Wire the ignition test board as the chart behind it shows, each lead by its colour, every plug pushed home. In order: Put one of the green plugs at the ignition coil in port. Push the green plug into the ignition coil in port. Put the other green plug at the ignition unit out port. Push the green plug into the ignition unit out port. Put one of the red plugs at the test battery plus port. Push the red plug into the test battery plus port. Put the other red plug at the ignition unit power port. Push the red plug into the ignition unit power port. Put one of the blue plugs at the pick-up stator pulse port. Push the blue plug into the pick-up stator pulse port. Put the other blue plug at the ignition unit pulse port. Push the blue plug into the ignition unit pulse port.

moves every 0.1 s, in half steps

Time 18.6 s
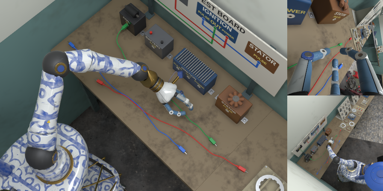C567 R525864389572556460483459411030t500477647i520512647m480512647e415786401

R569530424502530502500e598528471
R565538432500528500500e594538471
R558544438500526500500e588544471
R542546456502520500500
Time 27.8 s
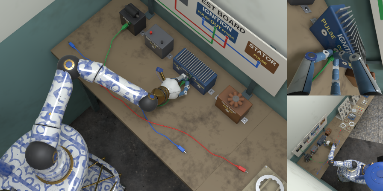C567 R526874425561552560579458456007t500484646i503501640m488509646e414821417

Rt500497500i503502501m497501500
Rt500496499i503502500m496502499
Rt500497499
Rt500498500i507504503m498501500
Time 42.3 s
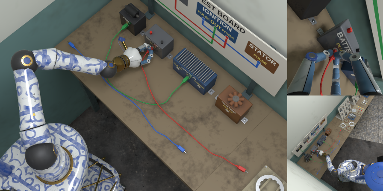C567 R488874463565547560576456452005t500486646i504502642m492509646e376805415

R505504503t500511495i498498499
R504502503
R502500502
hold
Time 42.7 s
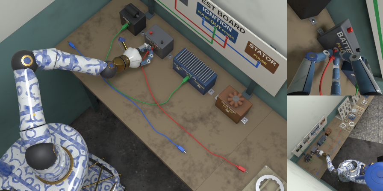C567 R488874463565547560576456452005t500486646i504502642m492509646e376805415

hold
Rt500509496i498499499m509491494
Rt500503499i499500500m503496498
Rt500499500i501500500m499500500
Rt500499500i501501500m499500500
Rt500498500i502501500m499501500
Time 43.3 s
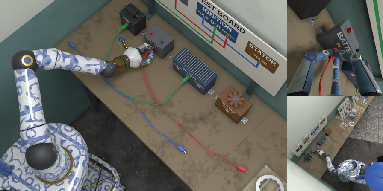C567 R488874464565547560576456452008t500484646i505503642m490510646e376805415

Rt500498500i503502501m498501500
Rt500495500i506504501m494502500
Rt500495500i509505503m493501500
Rt500498500i509505503
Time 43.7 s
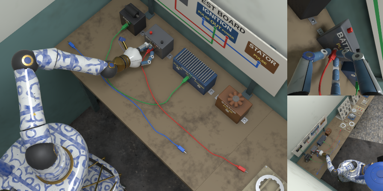C567 R488874464565547560576456452019t500479646i511507644m485511646e376805415

Ri507504503m496500501
R498498500i505503502
R486498487
R476498477
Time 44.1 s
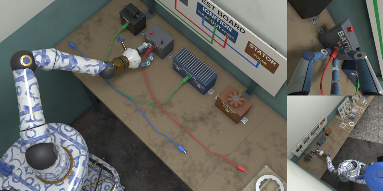C567 R486874462565546560576456452025t500479646i517510646m482511647e375805415

R479498481
hold
R500500498
Rt500502500i499499500m502498500
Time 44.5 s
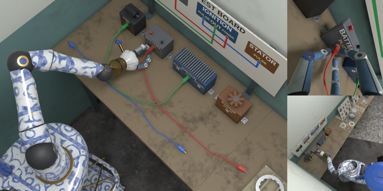C567 R484873460565546560576456452025t500479646i518510646m482511647e373805414

Rt500505500i496498500m504497500
Rm505497500
Rt500505500i496498500m505497500
Rt500505500i496498500m505497500
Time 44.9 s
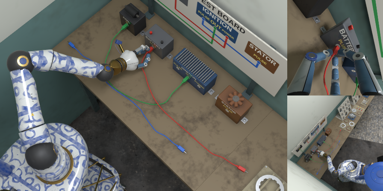C567 R484873460565547560576456452016t500484646i514508646m486508647e373804414

Rt500505500i496498500m505497499
Rt500504500i496498500
Rt500501499i498499499
Rt500506497i492495496m509495496
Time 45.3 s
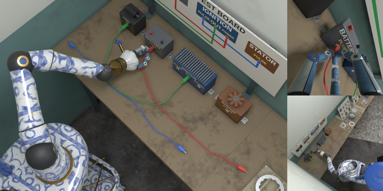C567 R484873460565547560576456452006t500489646i510506646m491506646e373804414

Rt500508496i490494494m511493494
Rt500505498i495497497m507496496
R505500505
R508500510t500502499i498499499m504497498
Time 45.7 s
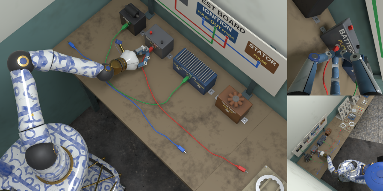C567 R484873460565547560576456452000t500492645i507504644m494504645e373804414

R510500510
R514500513
R514500513
R514500513
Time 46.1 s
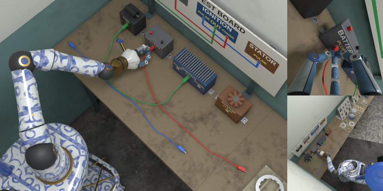C567 R486873461565547560576456452001t500491645i507504644m492503646e374804414

R511500508
Rm506498497
R510500510
hold
hold
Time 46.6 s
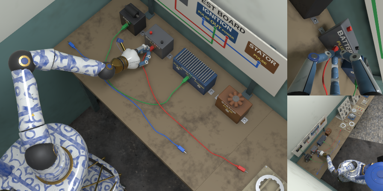C567 R486873461565547560576456453001t500490645i506504644m492503645e375804414

R509500506
R505500503t500500499i501501500m502500499
R504500501t500493501i508505502m495505501
R502500500t500487501i513508502m489508501
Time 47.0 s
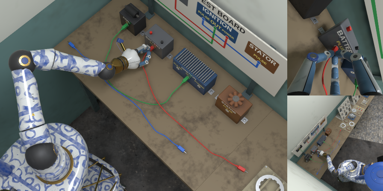C567 R486873461565547560576456452003t500489645i508505644m492504645e375804414

R498502498t500487501i512507502m488508501
R495498495t500490501m491505501
R484484478t500496501
R476468458500502500500t500499500
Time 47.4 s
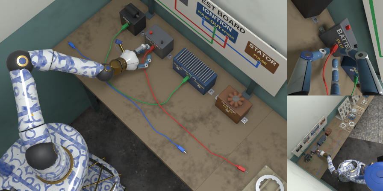C567 R485872459565547560576456452030t500476646i519511646m480511646e373803413

R487458436500510500500t500501500e470464475
R507458418498520502500t500501500e476470479
R529466412498524502500
R543474409498526502500
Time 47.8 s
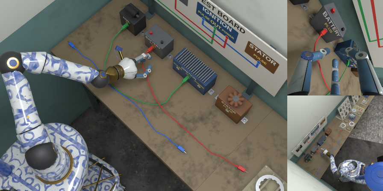C567 R487863441572548550569456443030t500477647i520512646m480512647e369796409

R551482411498526502500
R553486411500526502500
R557488412500526502500
R561492415497526504500
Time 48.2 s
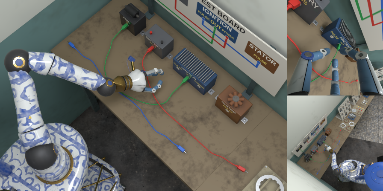C567 R499860421579549536558457431030t500477647i520512646m480512647e376792408

R560494417497526504500e556482495
R561494415500526502500e558486496
R560496417500524502500e560492496
R562498417500524502500e562494495
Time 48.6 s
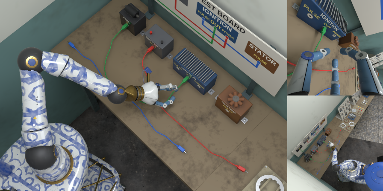C567 R513859403583551521546457422030t500477647i520512646m480512647e389789408

R564498417500526502500
R565500415500526502500
R564502419498524502500
R564504419500524502500
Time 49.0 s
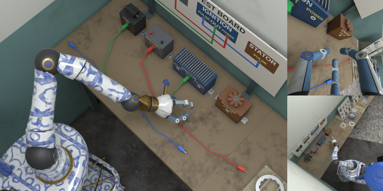C567 R527860385585553505531457415030t500477647i520512646m480512647e403789406

R564504417500526502500
R566506418500526502500
R566508420500524502500e578498467
R565512422500524502500
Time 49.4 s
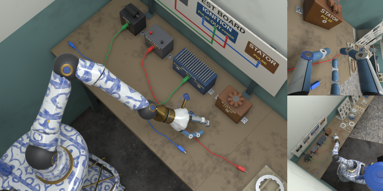C567 R542861366583554489515458411030t500477647i520512646m480512647e420789401

R566514420502524502500
R565518424502524502500
R567524424502524502500
R566530428500524502500
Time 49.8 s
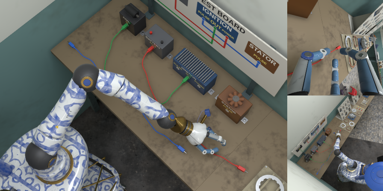C567 R556866349579556474499459409030t500477647i520512646m480512647e437791391

R561538433500522502500
R555544442502520502500
R543546458502516502500
R528542475500510500500
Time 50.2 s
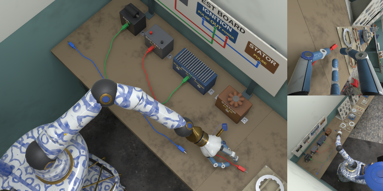C567 R567875338574557464487459410030t500477647i520512646m480512647e452797380

R514528491500506500500
hold
R500502500
hold
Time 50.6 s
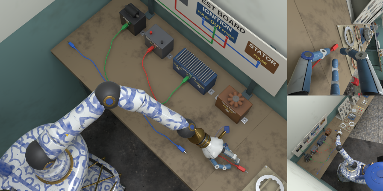C567 R568878337573557462486459410030t500477647i520512646m480512647e454800379

hold
R518504493500506500500
R533508487500512500500
R538512483500516500500e532528466
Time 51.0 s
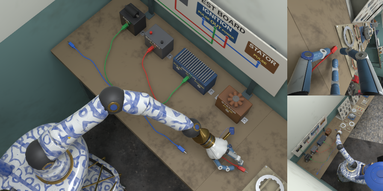C567 R572879335570557458480459411030t500477647i520512646m480512647e458802375

R531512486500514500500t500503500i498499500m503499500
R525516489500510500500t500505500i496498500m504497500
R517516489t500505500m505497500
R507512495500500498500t500505500i496498500m505497500
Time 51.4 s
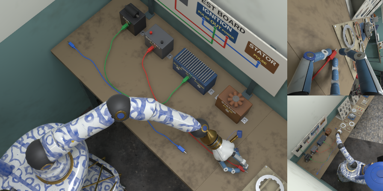C567 R577882332567557453475459413022t500481647i517510647m484509647e463808370

R502506500t500505500i496497500m504498500
Rt500503499i497498499m504498498
R500502500t500509496i489494495m511493494
R500504498t500513493i484491490m517490489
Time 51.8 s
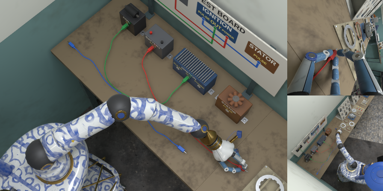C567 R577883333568557454475459412011t500485646i510506644m488508646e463809370

R500504500i486492492m515490491
R500494500t500511495i493496496m512489493
R500484500t500510496i498499500m508488494
R500472500t500509496i499500500m508487494
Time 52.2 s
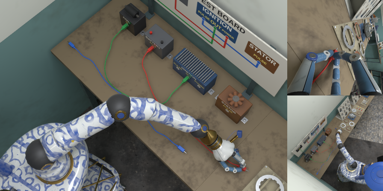C567 R577881333568557454475459412004t500487646i502501640m491510645e463808370

R498468500t500508496i500501500m506487494
R498472500t500506497i503502502m504489496
R500480500t500504498i505504503m502490497
R502488500i505503503m501491498
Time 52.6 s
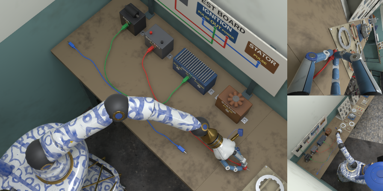C567 R577876333568557454475459412007t500485646i505503642m489508646e462804369

Rm501492498
Rm502493498
hold
R498496502500498500500m504493497
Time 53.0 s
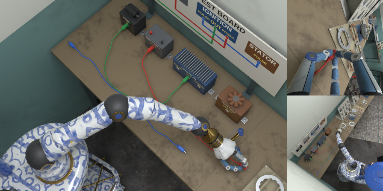C567 R577876333568557454475459412010t500485646i507505643m487507646e462804368

R485480515500488500500t500506497
R471462533500478500500
R460452547500470500500m505494497
R454456554500466500500i499499499m505493496
